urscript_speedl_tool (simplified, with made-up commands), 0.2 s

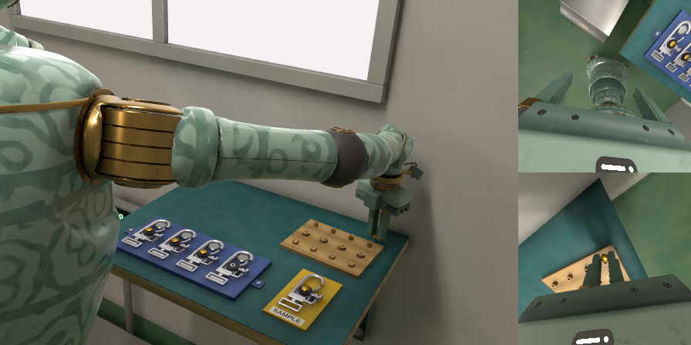R 298 585 970, 2 100 2, 65 0 -76, 14. L -416 430 900, 0 100 0, 98 0 -20, 110. Camera 629, 2 42 91, 100 -6 0

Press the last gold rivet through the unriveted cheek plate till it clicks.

right: speedl(in_tool([-0.069, -0.025, -0.078, 0.00, 0.00, 0.00]), a=5)
right: rq_move(239)
left: speedl(in_tool([0.000, 0.000, 0.000, 0.00, 0.00, 0.00]), a=5)
left: rq_move(0)
